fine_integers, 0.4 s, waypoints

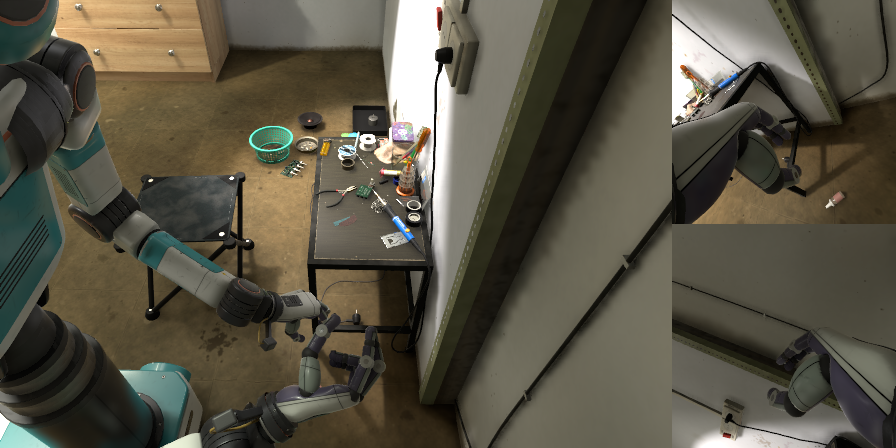R 499 -12 704, 31 85 42, 94 -34 0, 36, tips 15 22 122, 24 73 123, 7 73 123, -9 31 78, -18 32 70. L 417 196 346, 16 0 -99, -84 -52 -14, 40, tips 15 -20 122, 24 -75 123, 6 -75 123, -9 -32 79, -18 -32 71. Camera 485 -317 1223, -2 70 -72, 100 2 0
49861,-1225,70420,-10737,-7471,-16828,3649,1457,2167,12209,2399,7303,12287,671,7328,12257,-886,3142,7842,-1839,3229,7014,41696,19619,34571,-26629,14900,-2147,3995,1505,-2003,12194,2379,-7498,12295,644,-7499,12280,-856,-3152,7871,-1812,-3249,7065

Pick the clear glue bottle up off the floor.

49868,-1238,69979,-10729,-7471,-16830,3643,1471,2212,12206,2396,7258,12286,668,7283,12254,-873,3093,7783,-1786,3279,7036,39860,21552,27341,-28480,13277,64,4003,1515,-1988,12161,2375,-7465,12288,652,-7478,12277,-857,-3121,7744,-1741,-3275,7120
